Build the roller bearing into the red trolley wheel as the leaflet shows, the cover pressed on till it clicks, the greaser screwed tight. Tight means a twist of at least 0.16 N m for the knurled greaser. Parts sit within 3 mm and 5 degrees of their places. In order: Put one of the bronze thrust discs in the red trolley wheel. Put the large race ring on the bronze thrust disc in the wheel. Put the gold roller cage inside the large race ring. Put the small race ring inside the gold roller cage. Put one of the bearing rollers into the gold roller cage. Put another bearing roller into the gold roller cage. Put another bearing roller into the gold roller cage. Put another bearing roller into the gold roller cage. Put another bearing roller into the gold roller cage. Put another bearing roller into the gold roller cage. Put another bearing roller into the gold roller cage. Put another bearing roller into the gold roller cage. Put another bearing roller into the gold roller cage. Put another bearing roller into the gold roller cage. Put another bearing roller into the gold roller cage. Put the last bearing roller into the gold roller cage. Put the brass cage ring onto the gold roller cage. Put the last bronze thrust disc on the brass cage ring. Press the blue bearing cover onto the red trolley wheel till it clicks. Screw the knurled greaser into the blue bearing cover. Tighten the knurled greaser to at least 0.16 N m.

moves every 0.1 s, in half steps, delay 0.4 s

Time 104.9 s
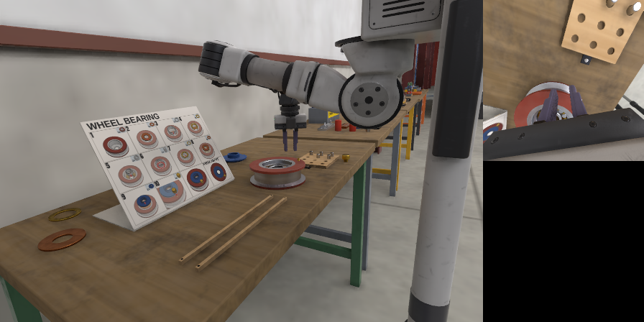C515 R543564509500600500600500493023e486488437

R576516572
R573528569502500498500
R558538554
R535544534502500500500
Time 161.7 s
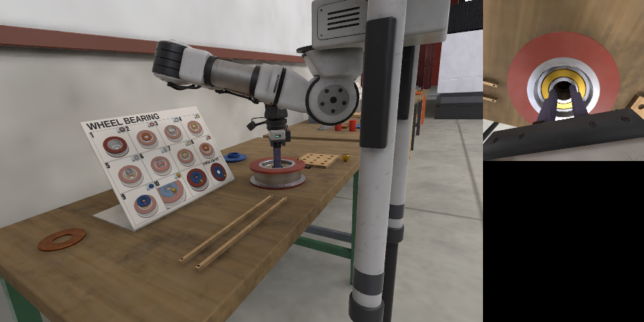C515 R525572485499600499504501600025e461487428

R409480476e490504400
R396490470e492512389
R391496467
R392498463
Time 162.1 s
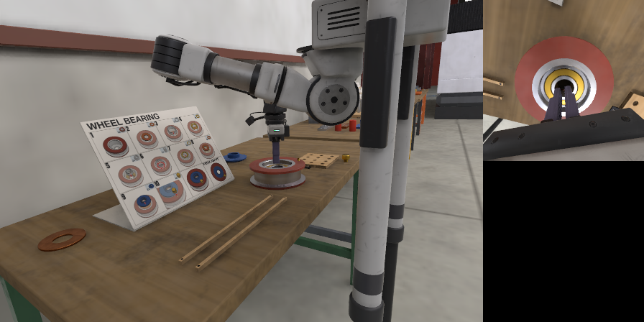C515 R523567484499600499504501600008e461484423

R395500454
R401500443
R408500431
R415500421
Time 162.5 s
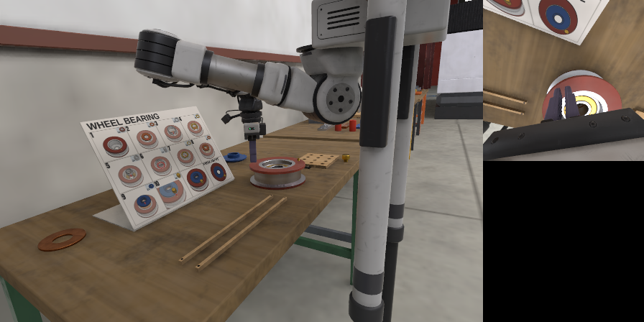C515 R503564478500600500504500600008e460486401

R423500414e543512399
R432500408e549512402
R439500402e557508409
R445500399e562506414
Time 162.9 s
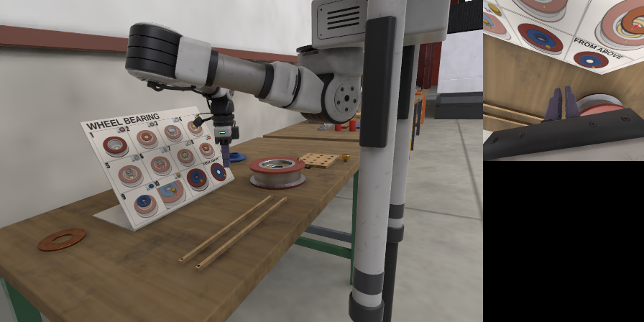C515 R484564468500600500504500600008e464487379

R449500398498500500500e565508417
R449500398
R445500399
R441502400
